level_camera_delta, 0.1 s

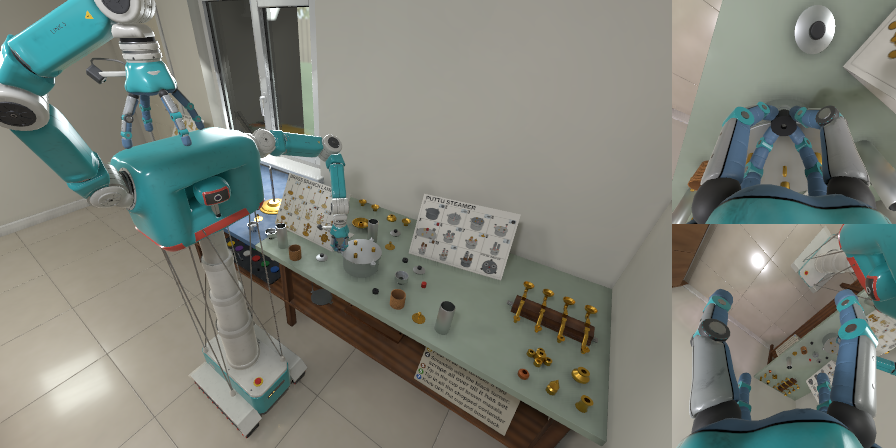R -334 184 608, 0 100 0, 61 0 79, 126, tips 0 -73 123, 72 0 123, 0 72 123, -72 0 123. L 15 860 1116, 0 100 0, -66 0 75, 20, tips 0 17 123, 17 0 123, 0 -16 122, -16 0 122. Base. Camera 970, 0 55 84, 100 0 0

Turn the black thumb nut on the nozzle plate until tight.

R499500500t500500500i500500500m500500500r500500500 L499499500500508500485t500485493i477501486m502521488r520501488 B500500500
